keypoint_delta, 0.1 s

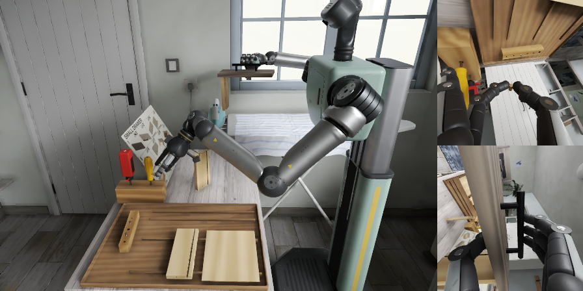R 130 267 1445, -31 1 -95, -2 -100 -1, 47, tips 0 -35 145, 23 30 146, 0 30 146, -23 30 146. L -226 539 938, -61 72 -32, 11 -32 -94, 4, tips 0 13 144, 23 -94 136, 0 -8 147, -23 -91 138. Base. Camera 725, -1 42 91, 100 2 0

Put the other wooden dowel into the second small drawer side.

R500499500500486500501515500t500538486i500481495m500481494r500482495 L508497505499503511495496503t500496499i500500499m500506498r500503502 B500500500
